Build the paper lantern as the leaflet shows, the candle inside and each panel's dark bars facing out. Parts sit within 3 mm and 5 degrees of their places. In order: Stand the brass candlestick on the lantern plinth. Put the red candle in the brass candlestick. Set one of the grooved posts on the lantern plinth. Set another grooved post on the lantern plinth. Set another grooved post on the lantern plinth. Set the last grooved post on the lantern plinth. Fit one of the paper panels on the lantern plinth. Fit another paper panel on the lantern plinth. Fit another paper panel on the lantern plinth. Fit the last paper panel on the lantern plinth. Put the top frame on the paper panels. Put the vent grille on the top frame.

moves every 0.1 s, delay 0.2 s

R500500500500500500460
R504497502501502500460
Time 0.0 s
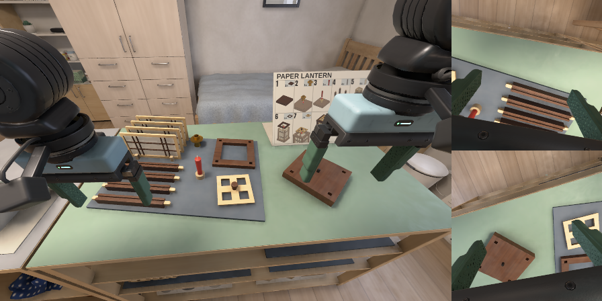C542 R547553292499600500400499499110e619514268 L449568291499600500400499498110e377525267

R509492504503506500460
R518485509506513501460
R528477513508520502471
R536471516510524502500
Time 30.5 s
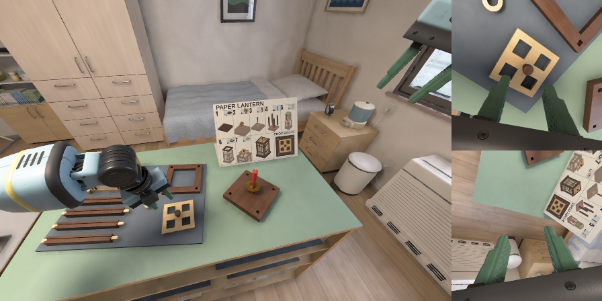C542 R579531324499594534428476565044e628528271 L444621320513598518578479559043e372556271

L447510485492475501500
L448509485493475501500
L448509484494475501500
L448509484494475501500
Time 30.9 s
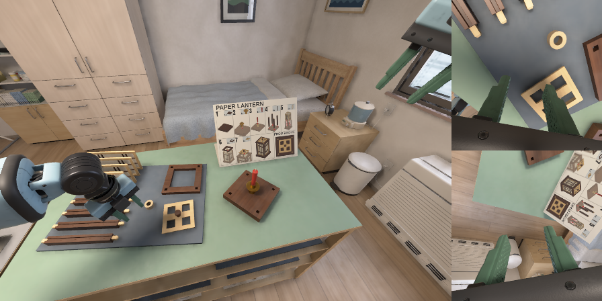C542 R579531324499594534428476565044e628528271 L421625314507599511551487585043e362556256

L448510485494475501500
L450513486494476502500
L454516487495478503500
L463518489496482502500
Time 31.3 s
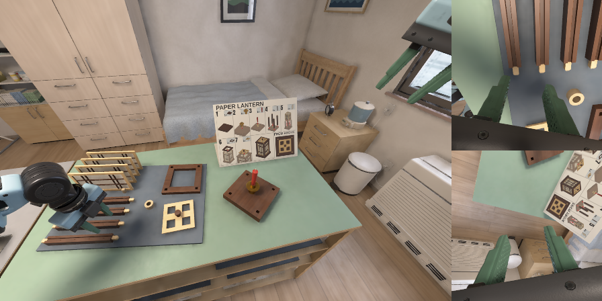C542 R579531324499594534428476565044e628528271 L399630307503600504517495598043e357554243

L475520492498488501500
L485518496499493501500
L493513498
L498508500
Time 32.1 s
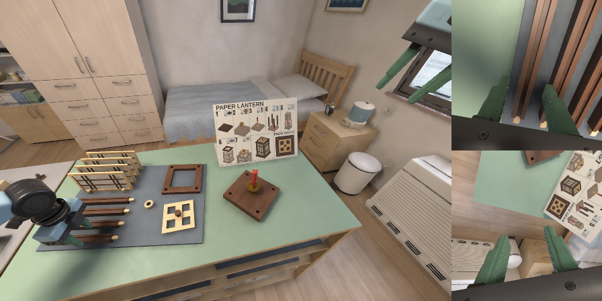C542 R579531324499594534428476565044e628528271 L387640304500600500497500600043e356555239

L500506500
L499511501e501499505
L499514501
L500514501
L500513500
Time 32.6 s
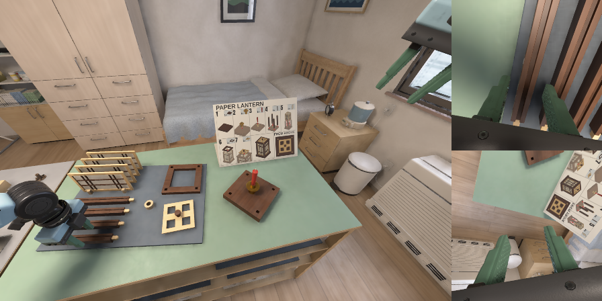C542 R579531324499594534428476565044e628528271 L386643304500600500497500600043e357556241

L500509500
L500506500
hold
hold
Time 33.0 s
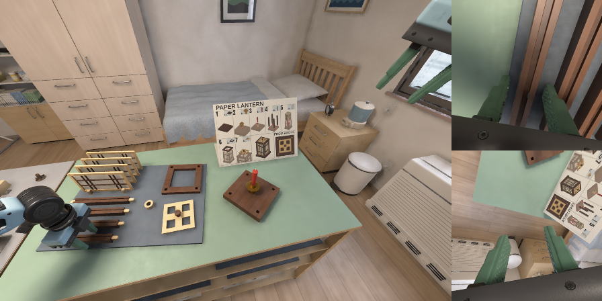C542 R579531324499594534428476565044e628528271 L386648304500600500497500600043e357557242

L500500500500500500460
L500500500500500500460
L500500500500500500460
hold
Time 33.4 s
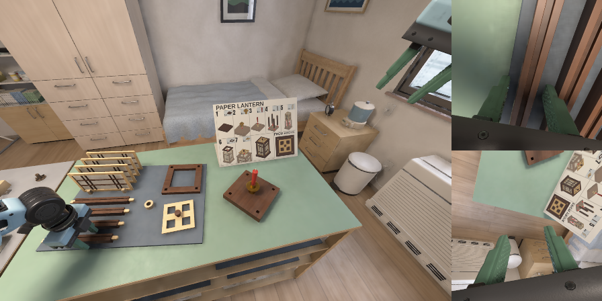C542 R579531324499594534428476565044e628528271 L386648304500600500497500600033e357557242

hold
hold
L500499500
L500496500
L499491500
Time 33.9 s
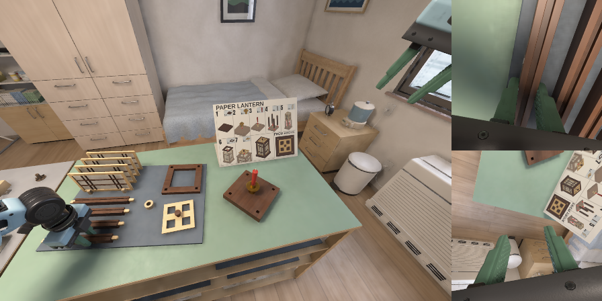C542 R579531324499594534428476565044e628528271 L386648304500600500497500600021e357557242

L499483500
L500477500
L501478499
L500482499
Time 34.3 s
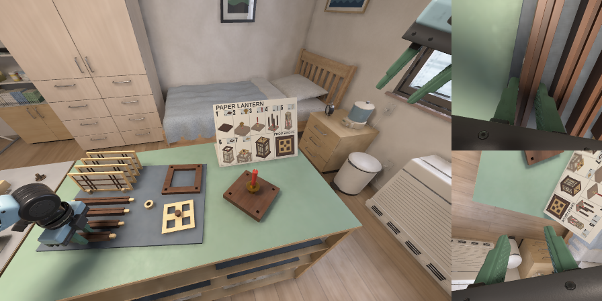C542 R579531324499594534428476565044e628528271 L386642304500600501497499600021e356555240

L500490500
hold
hold
hold
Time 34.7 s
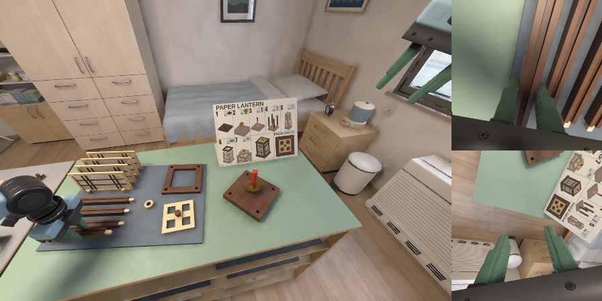C542 R579531324499594534428476565044e628528271 L386637304500600500497500600021e356554239

R495505502498501501504e499499501 L505495500500502500500
R488510505496501503500e497495502 L511489500501506499500
R479517510493502506500e494493505 L523484500503513496500
R472523513490503508500e491492508 L534483499505519494500
R467528515488503510500e487497514 L544486499508525493500
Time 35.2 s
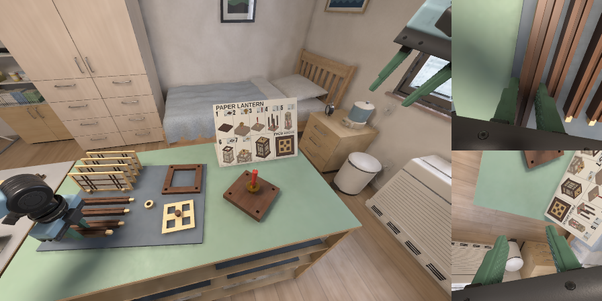C542 R576534326497595530429477567048e626527272 L390634304502600501503499600021e356553238

R464530517487504510500e483503520 L550491499509529493500
R463531517486504510500 L552494499510529493500
R463532517486504510500 L553495499512529493500
R463530517486504510500 L553493500513529494500
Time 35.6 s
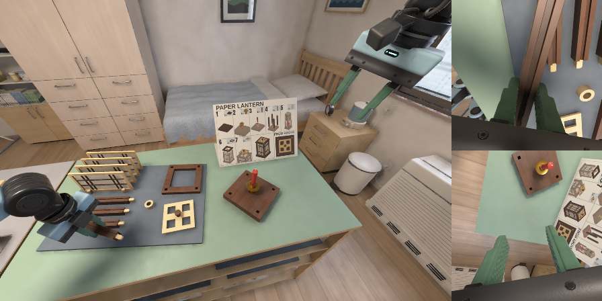C542 R561546333484598512436480575048e619527280 L409629303514599510540486591021e356554240

R463530516486504510500 L553494499514529495500e505503516
R463531516486504510500 L552494501515528495500
R463531515486503509500 L552494502516528496500
R466531512487503508500 L552495505517527497500
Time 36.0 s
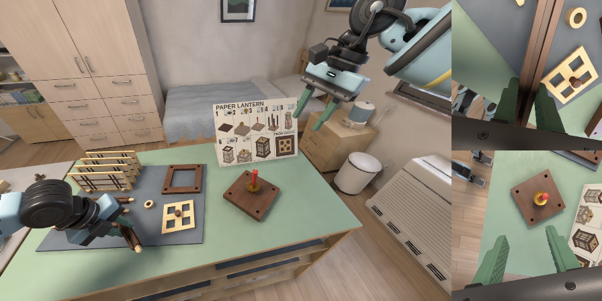C542 R545559340470595493443489582048e608534291 L432626303528594520571466561021e358556247

R470527509489503507500 L552493509518526497500
R477524505492502505500 L550493512519526498500
R483520502495501503500 L549493516520525499500e519508532
R490514500 L548493520521524499500e521507533
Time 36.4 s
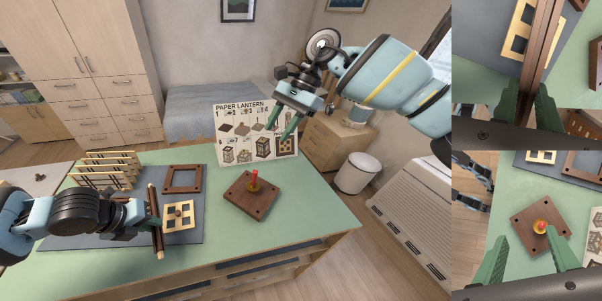C542 R531572345459588477448498585048e598542297 L454624306542586528586452518021e365561259

R494509499 L547492523522523499500
R498505499500500500500 L546493524523523500500
L545492526524521501500
L545493526525520502500
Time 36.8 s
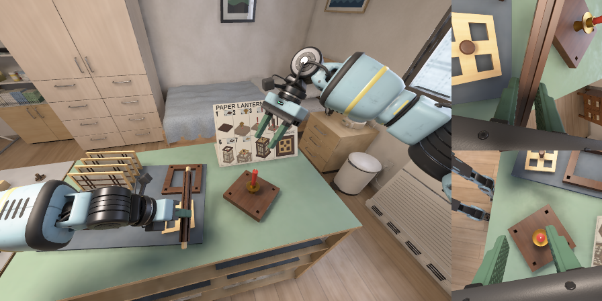C542 R527577344458587474448500585048e596544298 L475621314555576536584453471021e374564272

L545493526525519502500
L543493525525518503500
L539493523524516503500
L533494520521513502500
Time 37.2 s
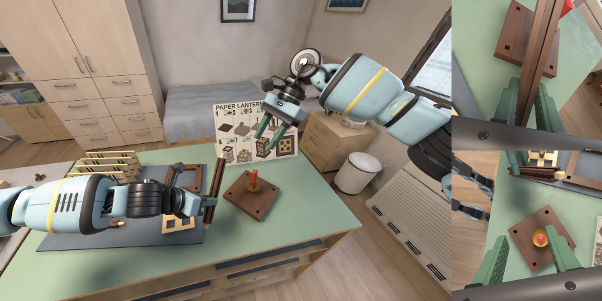C542 R527577345458587474448500585048e596544298 L494618325565563543570473433021e388567284

L526496516517509502500
L518497511512506501500
L511498507507503501500
L504499504504501500500
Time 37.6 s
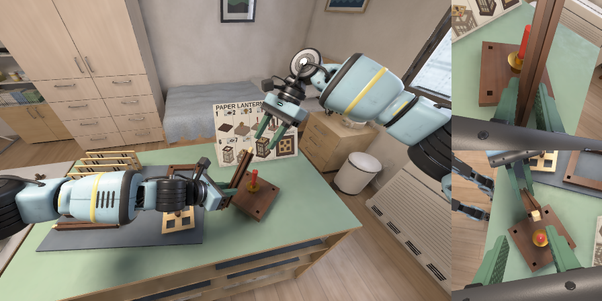C542 R527577345458587474448500585048e596544298 L508616332571553547556497417021e397570289

hold
L499500501500500500500
hold
L500500500
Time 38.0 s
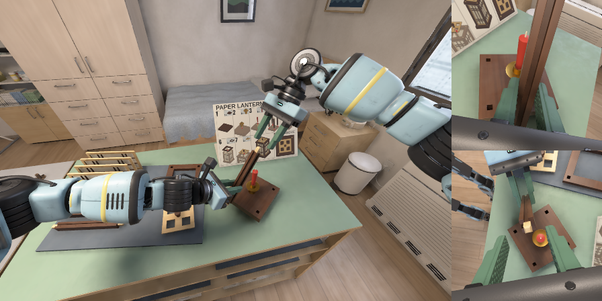C542 R527577345458587474448500585048e596544298 L510615334572550548554502416021e398570290

R500501500
R498503499
R495505498500499500500
R493510497500498500500
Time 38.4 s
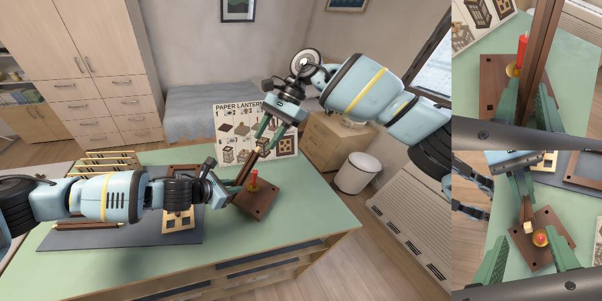C542 R527577345458587474448500586048e596544298 L510615334572551548554502416021e398570290

R491515496500498500500
R489519494
R489520493500499500500
R490518494e499506500
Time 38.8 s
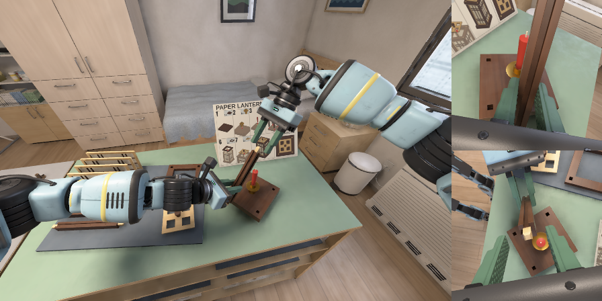C542 R524582343458587473446500584048e595547299 L510615334572551548554502416021e398570290

R492515496e500504499
R495510497
R498506498
hold
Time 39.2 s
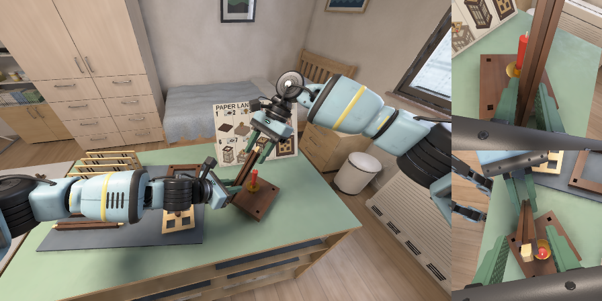C542 R520590341458587473446500584048e595550299 L510615334572551548554502416021e398570290

R500500500
R500500500500500500460
R500500500500500500460
R500500500500500500460
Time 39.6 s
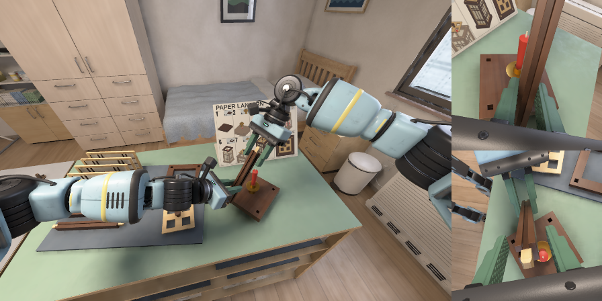C542 R520590341458587473446500584041e595550299 L510616334572551548554502416021e398570290

hold
hold
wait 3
L500500500500500500515
hold
